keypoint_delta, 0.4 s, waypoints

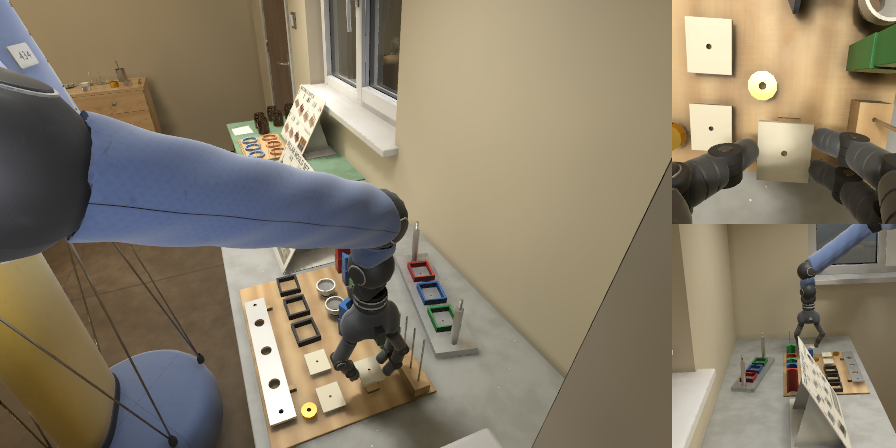R 42 652 474, 0 100 0, 94 0 34, 44, tips 0 -34 177, 15 33 178, -15 33 178. Base. Camera 1471, -2 54 84, 100 4 0

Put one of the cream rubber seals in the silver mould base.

R524388546512500505484501492t500504499i500497499m500497499
